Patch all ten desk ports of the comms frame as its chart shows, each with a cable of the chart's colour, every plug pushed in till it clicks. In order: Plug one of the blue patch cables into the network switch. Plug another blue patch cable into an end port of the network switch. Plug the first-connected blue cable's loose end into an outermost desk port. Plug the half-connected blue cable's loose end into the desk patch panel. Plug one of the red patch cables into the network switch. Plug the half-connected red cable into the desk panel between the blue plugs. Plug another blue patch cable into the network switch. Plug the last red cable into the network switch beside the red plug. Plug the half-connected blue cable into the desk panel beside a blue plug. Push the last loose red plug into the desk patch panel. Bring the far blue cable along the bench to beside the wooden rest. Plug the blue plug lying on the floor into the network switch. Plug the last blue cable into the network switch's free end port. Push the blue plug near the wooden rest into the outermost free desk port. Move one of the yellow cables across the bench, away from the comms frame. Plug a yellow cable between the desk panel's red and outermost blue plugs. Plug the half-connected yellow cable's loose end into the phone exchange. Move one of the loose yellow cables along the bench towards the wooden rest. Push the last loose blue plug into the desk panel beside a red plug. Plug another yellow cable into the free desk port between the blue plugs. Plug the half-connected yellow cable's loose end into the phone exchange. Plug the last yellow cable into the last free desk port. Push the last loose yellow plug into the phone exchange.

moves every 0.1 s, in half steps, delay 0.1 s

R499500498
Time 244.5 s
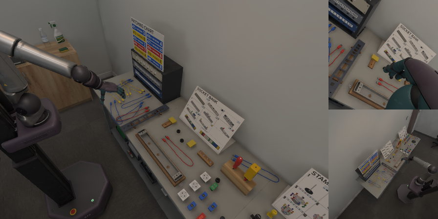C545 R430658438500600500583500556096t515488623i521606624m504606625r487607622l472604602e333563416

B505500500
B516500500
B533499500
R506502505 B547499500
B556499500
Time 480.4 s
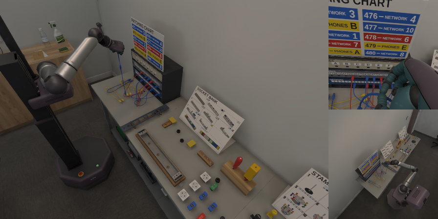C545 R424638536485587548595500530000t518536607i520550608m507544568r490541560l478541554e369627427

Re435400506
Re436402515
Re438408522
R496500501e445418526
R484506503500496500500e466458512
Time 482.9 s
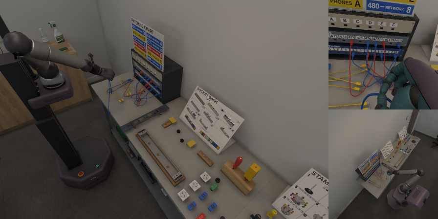C545 R403685526488589544597500526000t518536607i520550608m507544567r490541560l478541554e339583441

R552566470493496498500m500500498l500500498
R557576469493492498500
R561582467491488496500l500501499
R561584467491486496500r500500499
R559584466491484496500
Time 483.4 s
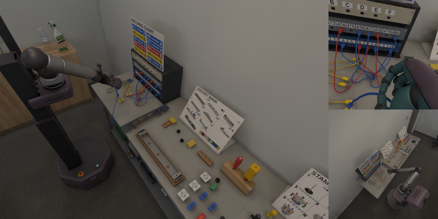C545 R415701519487591539595500531000t519536607i521550608m507544565r490542558l478541552e354597434

R555586467491482496500
R553588466490480495500
R549590467490480495500m500501499
R544592464490480493500
R540592465488480493500e562558519
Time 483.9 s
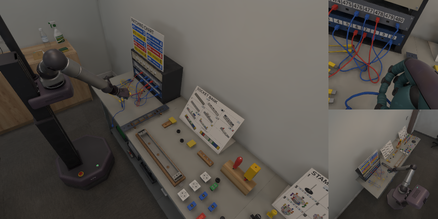C545 R427721512485594531590500544000t519536607i521550608m507545565r490542557l478542552e371602443

R540594465488480493500e557562517
R539592468488482493500e553564518
R535590469490484493500e544572508
R531584470490488493500e536570502
R526576474490492493500e525568493
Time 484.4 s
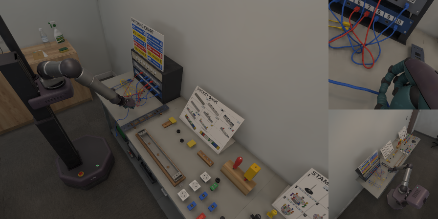C545 R435741504485597521582500557000t519536607i521550608m507545564r490542557l478542552e383616447

R520566477491496492500e518564489
R516556483494498493500e510558485
R512546484494498495500t499503498i499496497m500499501r500500501l500499501e507548488
R509534489495500497500m500499502r500500502e502540487
R506524492497500497500m500499503l501499502e499528488
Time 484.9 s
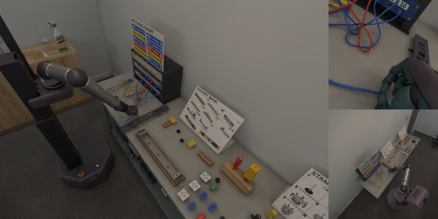C545 R440755500489598515580500559000t518536607i519550608m507544565r490542558l478541553e388629445

Rr500499502
hold
hold
Rm500500501
hold
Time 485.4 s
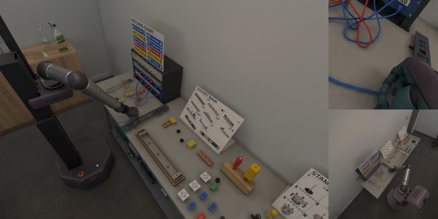C545 R441757499490598514581500559000t518536607i519550608m507544567r490541560l479540554e388633444

hold
Ri501498498l500500501
Rt499498500i499505499m500500502r500500502l500500502
Rt499493500i498514500m499501504l500500503
Rt499491500i498516500r500500502l500500503
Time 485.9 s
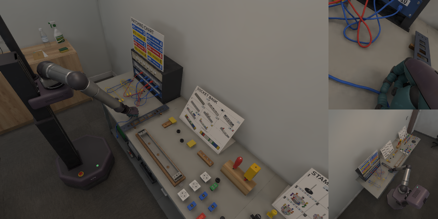C545 R441757499490598514581500559000t518535606i519553607m507544569r490541561l479540556e388633444

Rt500492500m500500502r500500502
Rt500496500m500500502l500500502
Rm500500502r500500502
Ri500501500m500500502l500499501
Rr500500502
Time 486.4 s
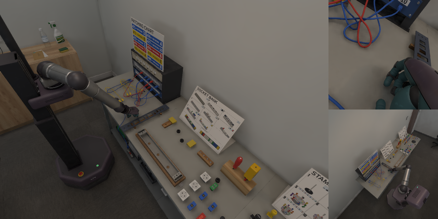C545 R441757499490598514581500559014t517526606i517567608m506544573r490541564l478540559e388633444

Rr500499501
R499486498
R503458495
R505426490
R508396485
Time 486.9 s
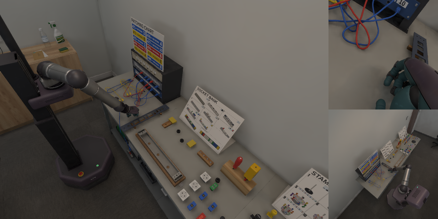C545 R441753498490598514581500559015t517526606i517568608m506544574r490540566l478539559e388630444

R507400488
R504432493
R499470498
hold
hold
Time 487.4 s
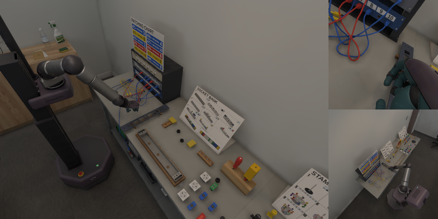C545 R443739496490598514581500559015t517526606i517568608m506544574r490540566l478539559e385614451

hold
hold
hold
hold
hold
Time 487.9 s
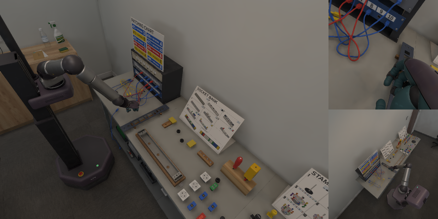C545 R443739496490598514581500559015t517526606i517568608m506544574r490540566l478539559e385613451

hold
hold
hold
hold
hold
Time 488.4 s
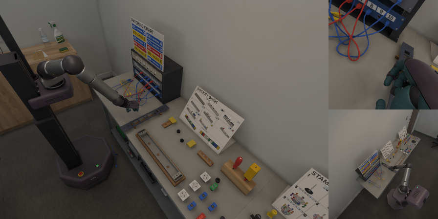C545 R443739496490598514581500559015t517526606i517568608m506544574r490540566l478539559e385613451

hold
hold
hold
hold
hold
B495500500
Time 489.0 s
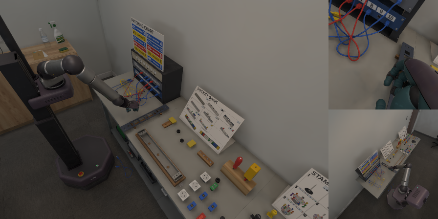C545 R443739496490598514581500559015t517526606i517568608m506544574r490540566l478539559e385613451

B484500500
B469500500
B455500500
B444500500
B438499500
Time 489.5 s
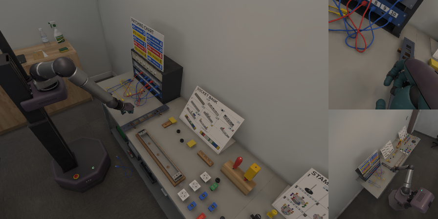C545 R431739488490598514581500559015t517526606i517568608m506544574r490540566l478539559e376613445

B436499500
B439500500
B445500500
B456500500
B469500500
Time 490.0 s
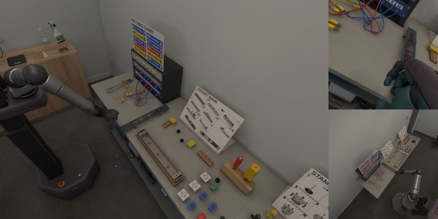C545 R406738471490598514581500559015t517526606i517568608m506544574r490540566l478539559e351613428

B485500500
hold
hold
hold
hold
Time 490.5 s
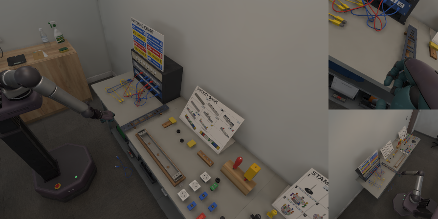C545 R402739468490598514581500559015t517526606i517568608m506544574r490540566l478539559e344614423

hold
Ri500500501
Rt500496506i498505508
Rt501485515i497518516
Rt500472516i498530514
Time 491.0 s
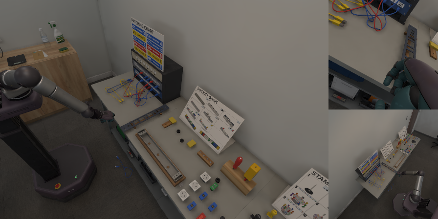C545 R401739468490598514581500559019t517524611i516572614m506544574r490540566l478539559e344613423

Rt500472510i500529506
Rt499479502
Rt498490500i501506499
Rt497494499
Rt498497499
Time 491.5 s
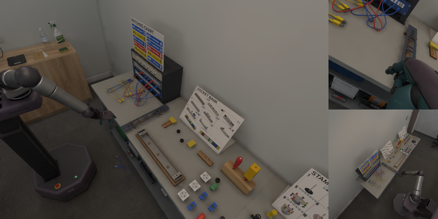C545 R401739468490598514581500559069t516490624i515605624m506544574r490540566l478539559e344613423

hold
R490500503502500501500t500513501i500490501
R473504508508498506500t500515502i499489502
R453512518516494512500t500513501i499486500
R435520527524492518500i500488500
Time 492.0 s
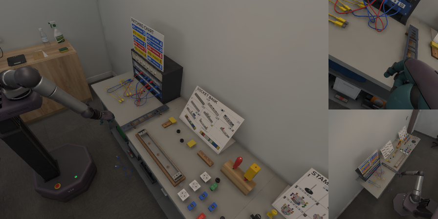C545 R399739469488598517580500560054t515501626i515595626m506544574r490540566l478539559e344614423

R426530538528490523500t500504499i500489500
R426540547530490525500t500510499i500488500
R435548555528490523500t500511500i500488500
R447554555525490522500t500510500i500488500
R457552554522490519500t500510500i500495500
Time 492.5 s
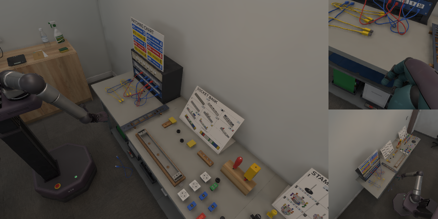C545 R384747479471589534576500565031t515513624i515575625m506544574r490540566l478539559e346622421

R466548547520492517500t500509500i500495500
R473538541515494514500i500498500
R478530531512496511500t501501499i501493499m500500499r500500499
R483520522508496506500t500502500i500497500m500499500r499500500
R489512512t500502500i500498500e510518512
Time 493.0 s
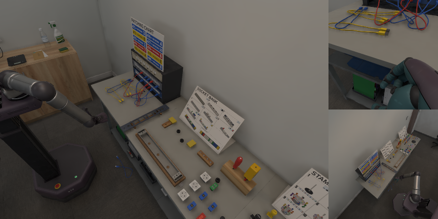C545 R377756488459580543572500569018t515523624i516567625m506544573r490540565l478539559e352635424

Rt500507499i500495499m500500498r500500498l501500498e504502507
R497500503500500500500t500501500i500499500m500501500r500500501l501500500
Rt500504499i500496499m500501500r500501500l501500500
Rt500499501i500503501m500500502r500500501l500500501
R498500501r500500501
R498506501e500506500
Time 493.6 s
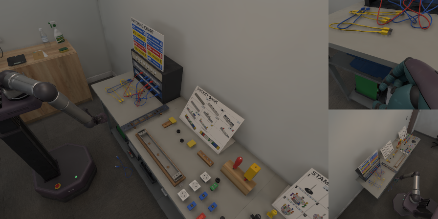C545 R377757489458579544572500570012t515527624i516564625m506544573r490540565l479539559e353637425

R498514499i499501500e500516500
R498524499e500526500
R498534499e500536500
R498544501e500544500
R498552501e500554500
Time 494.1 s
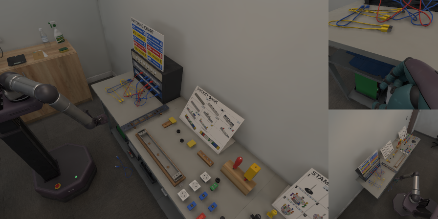C545 R377761489458579544572500570014t515526625i515567626m506543574r490540566l479539559e353641425

R498560501e500562500
R498562501e500564500
R498562501e500562500
R498558501e500560500
R498556501e500556500
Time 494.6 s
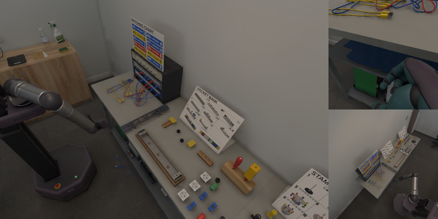C545 R377774489458579544572500570014t515526625i515567626m506543574r490540566l479539559e353654425

R498554499e500554500
R498550499e500550500
R498546501e500548500
R498544501e499548498
R498546501e500548500
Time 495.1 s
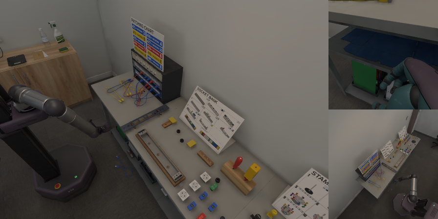C545 R377785489458579544572500570014t515526625i515567626m506543574r490540566l479539559e353665425

R498546499e500548500
R498548501e500548500
R498542501e500544500
R498544501e500546500
R498544501e500546500
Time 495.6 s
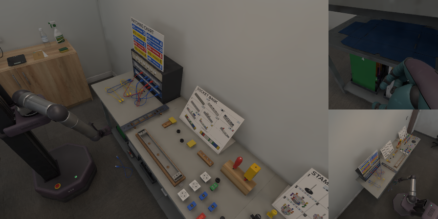C545 R377796489458579544572500570014t515526625i515567626m506543574r490540566l479539559e353676425

R498546501e500548500
R498546501e500546500
R498544499e500546500
R498544499e500546500
R498544501e500546500
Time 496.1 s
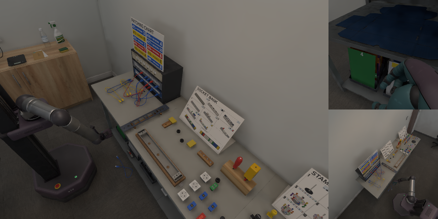C545 R377806489458579544572500570014t515526625i515567626m506543574r490540566l479539559e353686425

R500546500e500548500
R500546500e500548500
R500546500e500548500
R498544501e500546500
R498542501e500544500
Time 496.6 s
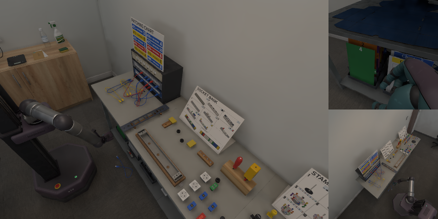C545 R377816489458579544572500570014t515526625i515567626m506543574r490540566l479539559e353696425

R498542501e500544500
R498544501e500544500
R498542501e500544500
R498542499e500544500
R498536499e498538501
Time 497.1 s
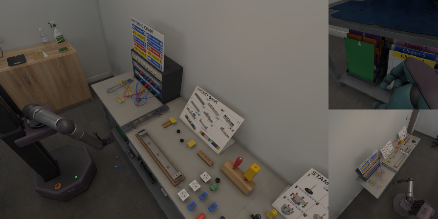C545 R377825489458579544572500570014t515526625i515567626m506543574r490540566l479539559e353706425

R498530499e498532501
R500520500e498522501
Re501514502
hold
hold
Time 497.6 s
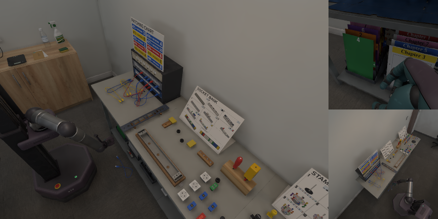C545 R377831489458579544572500570014t515526625i515567626m506543574r490540566l479539559e353712425

hold
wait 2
R498502501
R498506501e499508498
R498516501e499518498
R498526501e499528498
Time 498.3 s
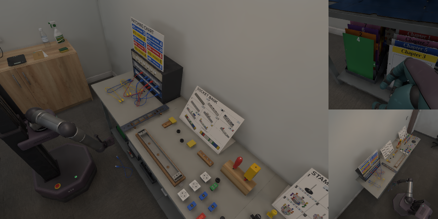C545 R377832489458579544572500570014t515526625i515567626m506543574r490540566l479539559e353712425

R498536501e500538500
R498544501e500546500
R498554501e500554500
R498562501e500562500
R499564498e502566499
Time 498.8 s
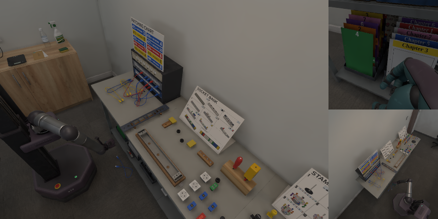C545 R376842490458579544572500570014t515526625i515567626m506543574r490540566l479539559e353721425

R499552498e500554500
R499550498e500550500
R500548500e500550500
R498550501e500552500
R500550500e500552500
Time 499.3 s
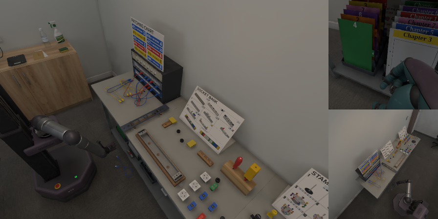C545 R377854489458579544572500570014t515526625i515567626m506543574r490540566l479539559e353733425

R498552501e500554500
R500550500e500552500
R498548501e500550500
R498546501e500548500
R498546501e500548500
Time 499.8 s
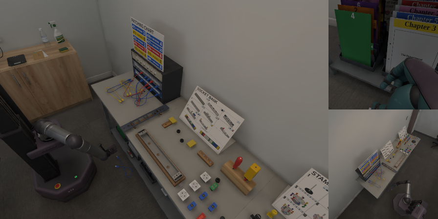C545 R376865489458579544572500570014t515526625i515567626m506543574r490540566l479539559e353744425

R500548500e500548500
R500548500e500550500
R500550500e500552500
R498552501e500554500
R498550501e500552500
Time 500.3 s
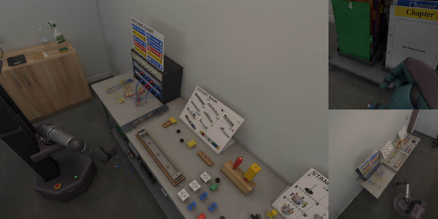C545 R377876489458579544572500570014t515526625i515567626m506543574r490540566l479539559e353755425

R500550500e500552500
R500550500e500552500
R500552500e500552500
R498550501e500552500
R498550499e500552500
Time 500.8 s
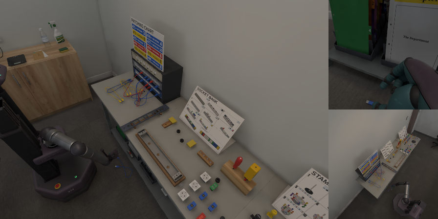C545 R377887489458579544572500570014t515526625i515567626m506543574r490540566l479539559e353766425

R499550498e500552500
R500550500e500550500
R500546500e500548500
R498546501e500548500
R500546500e500548500
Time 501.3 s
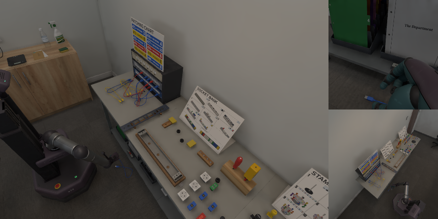C545 R376898489458579544572500570014t515526625i515567626m506543574r490540566l479539559e353777425

R500542500e500544500
R500536500e498538501
R500526500e498528501
Re498518499
hold
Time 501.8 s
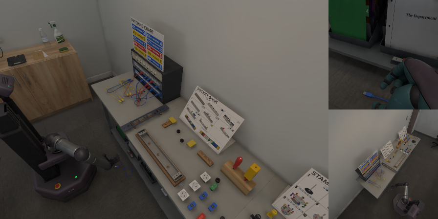C545 R377906489458580544572500570014t515526625i515567626m506543574r490540566l479539559e353786425

R498500501
hold
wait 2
R501520512
R505540524500502500500
R509566539
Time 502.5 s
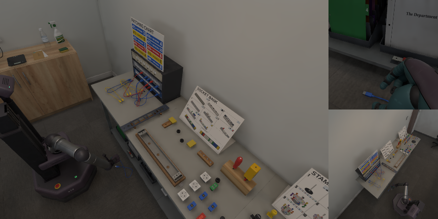C545 R377908490458579544572500570014t515526625i515567626m506543574r490540566l479539559e353787425

R513580546
R515590552500502500500
R515590550
R513582546500504500500
R510574541
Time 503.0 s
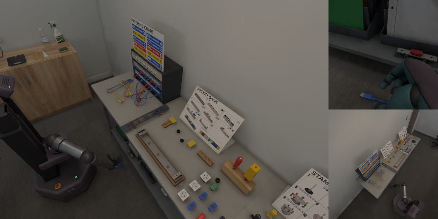C545 R380926500458579544572500569014t515526625i515567626m506543574r490540566l479539559e357805431

R508562535
R507554529
R504542522
R503534516e502534527
R503520510e501518516
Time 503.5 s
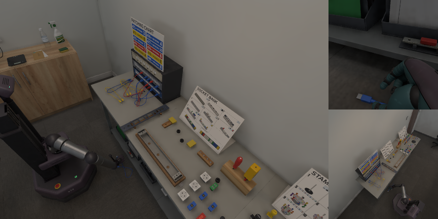C545 R381938507458579545573500568014t515526625i515567626m506543574r490540566l479539559e357819438

R501510504
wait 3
R500498500
hold
R504498501
hold
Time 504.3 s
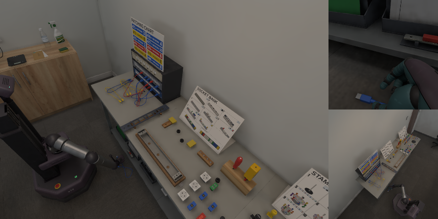C545 R381940508458579545573500568014t515526625i515567626m506543574r490540566l479539559e357822440

hold
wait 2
Re507496517
Re511488530
Re515484544
Re517486549
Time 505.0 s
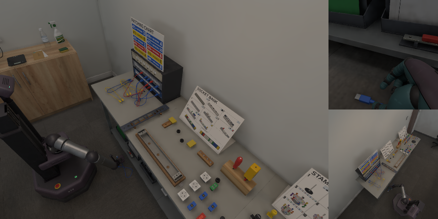C545 R382940508458579545573500568014t515526625i515567626m506543574r490540566l479539559e358821442

R495506506e511494545
R487520512e503510530
R480532518
R474542524500502500500
R476542524
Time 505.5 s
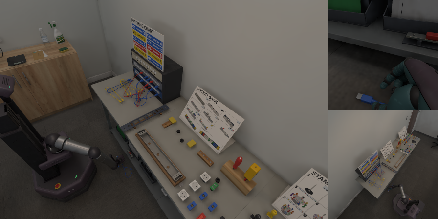C545 R380944510458579545573500568014t515526625i515567626m506543574r490540566l479539559e360823451

R479538521e492536515
R484530517e494524523
R487524512e497518526
R492514509e500514521
hold
